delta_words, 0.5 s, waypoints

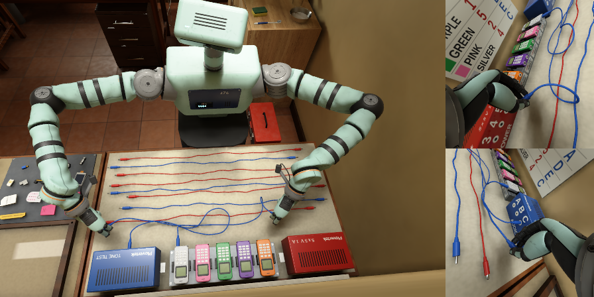R -349 812 177, 0 100 0, 69 0 -73, 5, tips 13 29 104, 20 48 105, 5 47 106. L 212 812 222, 1 100 0, 50 0 86, 5, tips 12 -29 104, 20 -47 106, 5 -48 105. Base. Camera 892, 3 86 51, 100 -4 0

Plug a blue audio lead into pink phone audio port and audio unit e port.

R right 1 away 1 ccw 19 close 5t501515494i498492497m499492496 L left 101 up 1 near 7 cw 20 close 5t502485494i498509497m499507497 B500500500
